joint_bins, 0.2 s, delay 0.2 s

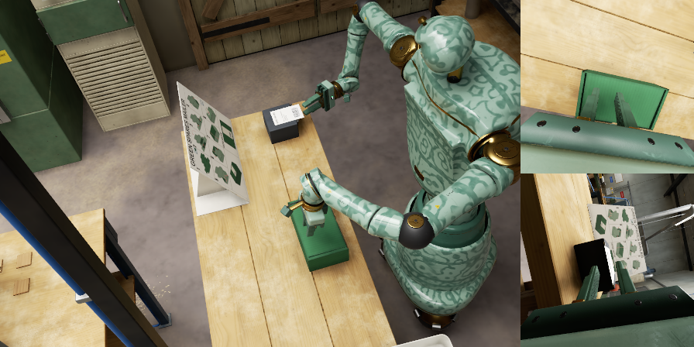R joints 61 92 -123 105 -80 -80 104, 369 -460 873, 96 26 -2, 2 0 100, 30. L joints 98 22 -90 83 112 -100 87, 578 88 955, 17 -3 -98, -10 -100 1, 28. Torso joints 291. Base. Camera 804 924 2316, -9 -62 -78, -94 32 -15

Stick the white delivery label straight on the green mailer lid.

129 126 129 125 127 130 129 1 128 128 128 128 128 128 128 65 128 128 128 128
